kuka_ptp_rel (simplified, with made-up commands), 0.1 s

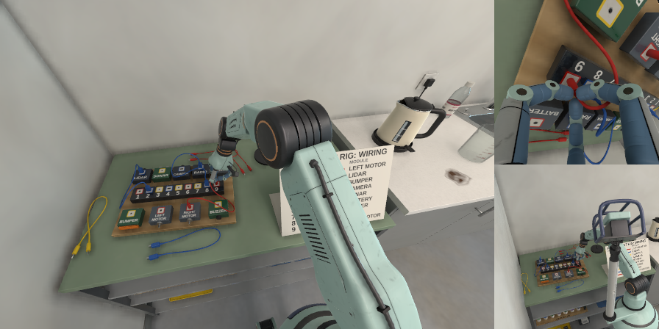R joints -15 46 76 22 52 -88, 564 235 931, -5 32 -94, 4 95 32, 6, tips 0 -13 134, 10 2 132, -8 4 132. Torso joints 301. Base. Camera 48 195 1554, 67 -12 -73, -18 -98 0

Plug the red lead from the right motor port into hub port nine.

PTP_REL {A1 -0.01, A2 -0.13, A3 0.07, A4 -0.02, A5 0.07, A6 0.05}
GRIP(35.0)
SET_index({index_x 1.3, index_y 2.5, index_z -0.3})
